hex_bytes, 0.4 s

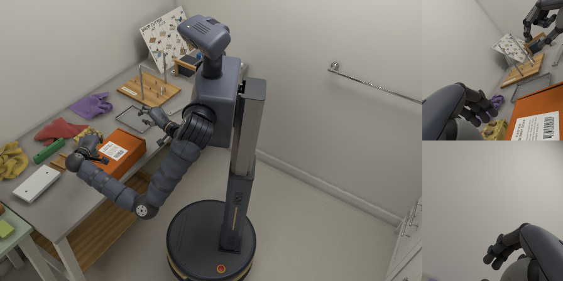R -266 1087 1235, -73 50 48, -34 -86 39, 19, tips 14 30 124, 23 64 125, 6 64 125, -10 41 66, -21 39 60. L -434 1118 1061, 2 86 50, -4 50 -86, 44, tips 16 -17 124, 21 -76 125, 4 -76 125, -13 -77 122, -27 -79 109. Base. Camera 1312, 3 70 71, 100 -4 0

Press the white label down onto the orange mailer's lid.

800800800800800800CD08008008008008008008008008008008008008008008007AF8487858008008008A7800800800800800800800800800800800800800800800800800800
